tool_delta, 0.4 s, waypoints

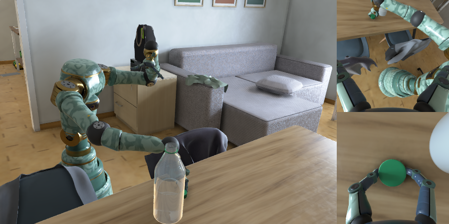R 72 644 855, 28 92 -28, -71 0 -71, 34, tips 0 -23 96, 0 21 96. L -81 339 1280, -6 61 -79, -95 -28 -14, 83, tips 0 73 79, 0 -73 80. Camera 656, 2 37 93, 100 -4 0

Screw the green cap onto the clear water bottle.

R500500498500500500485t500510498i500486497 L500500500500500500500t500500500i500501501
